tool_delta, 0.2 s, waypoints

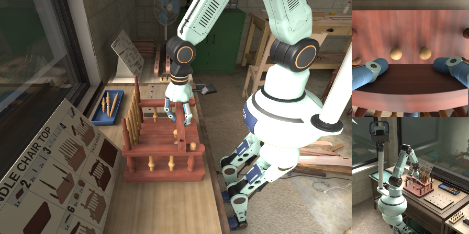R 17 454 596, 0 100 0, -47 0 -88, 50, tips 0 -42 147, 38 21 146, -13 7 148. Base. Camera 633, 1 61 79, 100 -1 0

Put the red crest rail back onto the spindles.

R500500488500500500485t500502499i492502499m510495495 B500500500
